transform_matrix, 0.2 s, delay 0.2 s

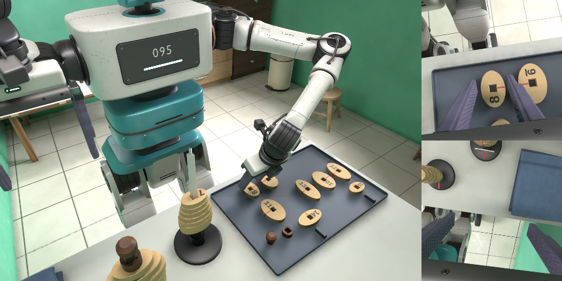R 300 -290 357, 0 0 -100, 0 -100 0, 128. L 294 176 44, -40 0 -92, 1 100 0, 52. Base. Camera 750 -251 672, -68 42 -60, 54 84 -2
right matrix: 1.000 -0.001 0.001 0.300 -0.001 -1.000 0.002 -0.290 0.001 -0.002 -1.000 0.357; gripper: 0.128
left matrix: -0.915 0.011 -0.403 0.294 0.011 1.000 0.004 0.176 0.403 -0.001 -0.915 0.044; gripper: 0.052
base: 0.000 0.000 0.000

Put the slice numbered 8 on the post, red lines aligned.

left matrix: -0.915 0.011 -0.403 0.295 0.010 1.000 0.004 0.176 0.403 0.000 -0.915 0.022
